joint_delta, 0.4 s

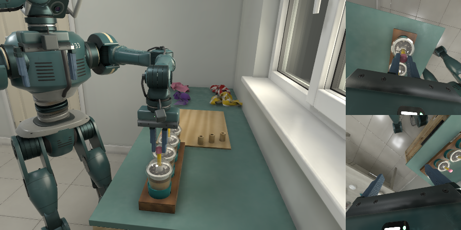R joints 123 38 -90 112 -58 99 -103, 350 -121 391, 0 0 -100, 0 100 0, 110. L joints 90 13 -90 62 -90 90 -5, 569 68 194, 0 0 -100, -80 -60 0, 19. Torso joints 409. Base. Camera 1018 -344 530, -65 67 -36, 72 70 1

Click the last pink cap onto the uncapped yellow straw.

L500497498498498502501517 B500500500
